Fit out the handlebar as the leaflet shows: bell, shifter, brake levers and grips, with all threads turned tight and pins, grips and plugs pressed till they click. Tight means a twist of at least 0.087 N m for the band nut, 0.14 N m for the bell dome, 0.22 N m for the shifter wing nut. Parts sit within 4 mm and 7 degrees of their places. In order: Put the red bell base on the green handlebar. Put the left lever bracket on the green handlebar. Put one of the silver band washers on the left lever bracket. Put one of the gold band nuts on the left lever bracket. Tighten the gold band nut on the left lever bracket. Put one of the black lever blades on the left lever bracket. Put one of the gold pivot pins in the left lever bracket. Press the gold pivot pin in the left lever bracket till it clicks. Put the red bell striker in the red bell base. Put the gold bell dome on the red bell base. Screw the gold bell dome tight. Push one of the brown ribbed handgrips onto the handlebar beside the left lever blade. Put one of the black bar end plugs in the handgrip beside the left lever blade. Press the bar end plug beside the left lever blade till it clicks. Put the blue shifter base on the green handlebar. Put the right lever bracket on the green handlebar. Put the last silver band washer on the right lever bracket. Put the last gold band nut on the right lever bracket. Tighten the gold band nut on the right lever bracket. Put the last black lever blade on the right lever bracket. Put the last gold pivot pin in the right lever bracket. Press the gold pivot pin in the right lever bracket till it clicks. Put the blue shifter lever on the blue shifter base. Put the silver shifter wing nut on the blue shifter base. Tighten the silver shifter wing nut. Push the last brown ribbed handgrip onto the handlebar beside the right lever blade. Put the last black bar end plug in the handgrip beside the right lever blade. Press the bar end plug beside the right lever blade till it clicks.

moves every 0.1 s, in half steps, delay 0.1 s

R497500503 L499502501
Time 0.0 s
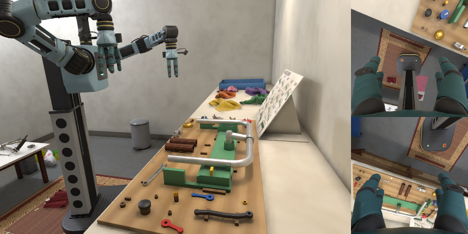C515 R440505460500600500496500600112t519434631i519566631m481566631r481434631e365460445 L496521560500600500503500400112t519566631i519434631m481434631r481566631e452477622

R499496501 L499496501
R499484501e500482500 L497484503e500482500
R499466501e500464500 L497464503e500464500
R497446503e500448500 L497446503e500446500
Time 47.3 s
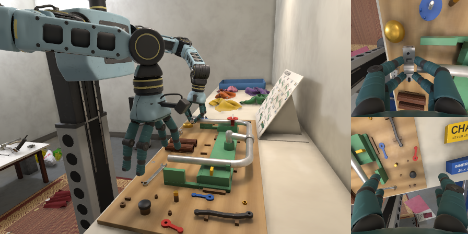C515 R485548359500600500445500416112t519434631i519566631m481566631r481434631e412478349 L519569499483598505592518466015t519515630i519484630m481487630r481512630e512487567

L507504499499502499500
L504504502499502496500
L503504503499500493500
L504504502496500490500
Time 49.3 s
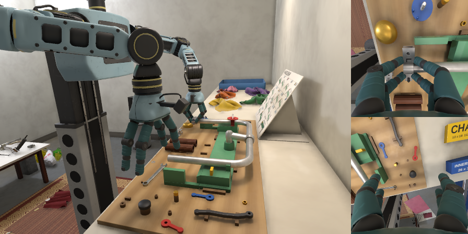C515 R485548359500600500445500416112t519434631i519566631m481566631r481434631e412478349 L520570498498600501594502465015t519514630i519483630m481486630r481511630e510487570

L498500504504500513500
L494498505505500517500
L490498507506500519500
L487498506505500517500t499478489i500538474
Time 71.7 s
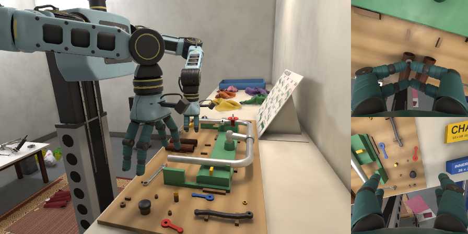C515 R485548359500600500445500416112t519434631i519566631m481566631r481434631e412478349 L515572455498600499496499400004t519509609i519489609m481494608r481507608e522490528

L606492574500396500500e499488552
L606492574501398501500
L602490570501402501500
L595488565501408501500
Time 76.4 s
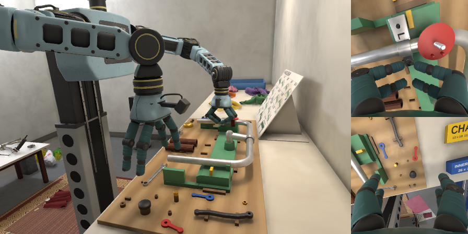C515 R485548359500600500445500416112t519434631i519566631m481566631r481434631e412478349 L546572477498600498583500444014t519515610i519484609m481487608r481513608e520490547

hold
Lt500500499
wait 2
L500494503
L500486503
L500474503
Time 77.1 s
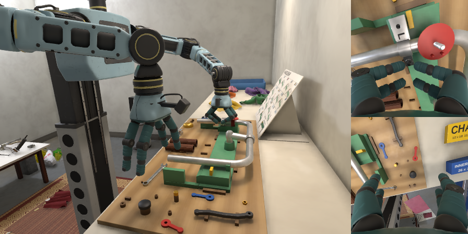C515 R485548359500600500445500416112t519434631i519566631m481566631r481434631e412478349 L547572477498600498583500444013t519515609i519485609m481486609r481515609e520490547

L498466504
L498464504
L499470501
L499480501
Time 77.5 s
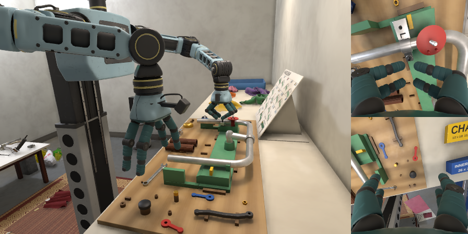C515 R485548359500600500445500416112t519434631i519566631m481566631r481434631e412478349 L546567477498600497583500444013t519515609i519485609m481486609r481515609e520488548

hold
hold
hold
hold
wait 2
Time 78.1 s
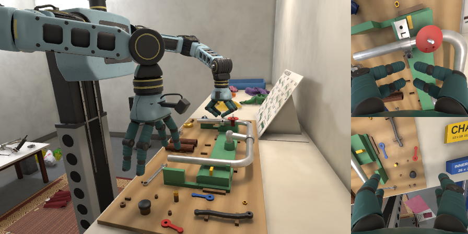C515 R485548359500600500445500416112t519434631i519566631m481566631r481434631e412478349 L546565477498600498583500444013t519515609i519485609m481486609r481515609e520486548

hold
L501502507499512499500t500502500i500499500m500498500r500502500
L504500513499526499500
L509498524500550497500t500501500r500501500
L511496533503570497500
L512494540504586496500
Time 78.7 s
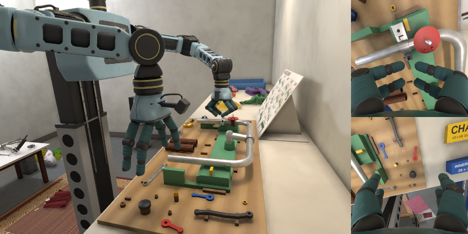C515 R485548359500600500445500416112t519434631i519566631m481566631r481434631e412478349 L547565479498600498576500435016t519516609i519484609m481484609r481516609e520486550

L515494543507596496500
L518494546507602496500e501482504
L516496547509604498500
L518496549507606499500
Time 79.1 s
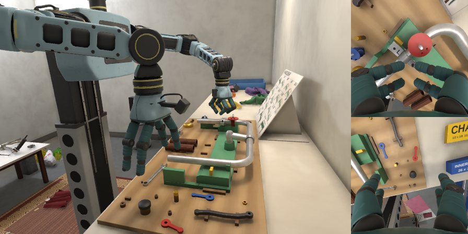C515 R485548359500600500445500416112t519434631i519566631m481566631r481434631e412478349 L550563485500600501536501407016t519516609i519484609m481484609r481516609e519484552

L516498547508606500500
L516500547508606500500
L516502547510606502500
L518500546510606502500
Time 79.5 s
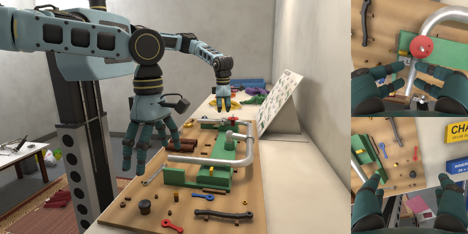C515 R485548359500600500445500416112t519434631i519566631m481566631r481434631e412478349 L552563492502600505479505402016t519516609i519484609m481484609r481516609e518482556

L518502546510604505500
L518504546511604506500
L516510547511604506500e500492503
L516520547511606506500e501494499
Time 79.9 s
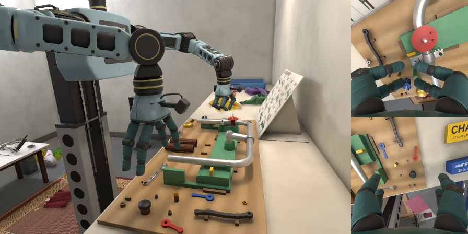C515 R485548359500600500445500416112t519434631i519566631m481566631r481434631e412478349 L555563499504600509429509430016t519516609i519484609m481484609r481516609e517481558

L516534547512606508500
L518544546514604509500
L518554546514604509500
L516556545514600509500
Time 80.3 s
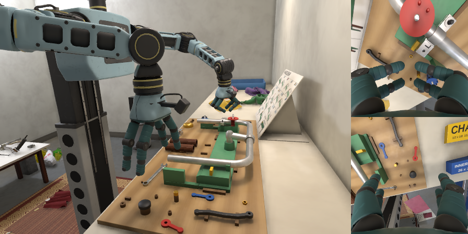C515 R485548359500600500445500416112t519434631i519566631m481566631r481434631e412478349 L558567506506599513402508481016t519516609i519484609m481484609r481516609e516481560

L515556543512594510500
L512546537511578509500
L509534527508558506500
L505522517506536503500
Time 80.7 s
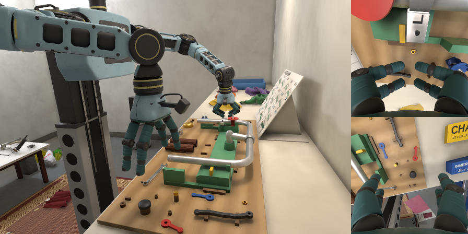C515 R485548359500600500445500416112t519434631i519566631m481566631r481434631e412478349 L561575513508598516406502533016t519516609i519484609m481484609r481516609e516484559

hold
hold
hold
hold
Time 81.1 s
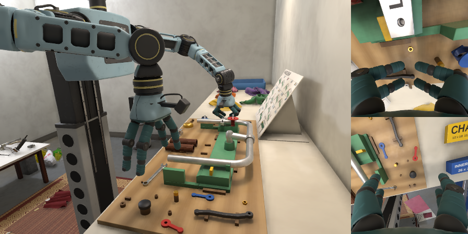C515 R485548359500600500445500416112t519434631i519566631m481566631r481434631e412478349 L562578515509598517412500547016t519516609i519484609m481484609r481516609e516485559

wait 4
L497508500
L496516498500502500500
L493528495500504500500
L492538491500506500500
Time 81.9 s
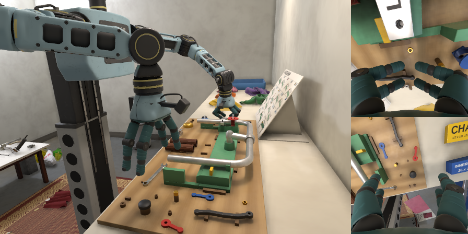C515 R485548359500600500445500416112t519434631i519566631m481566631r481434631e412478349 L562579515509598517412500547016t519516609i519484609m481484609r481516609e516485559

L493542493499506501500
L495538494
L496530498
L497520500499502499500
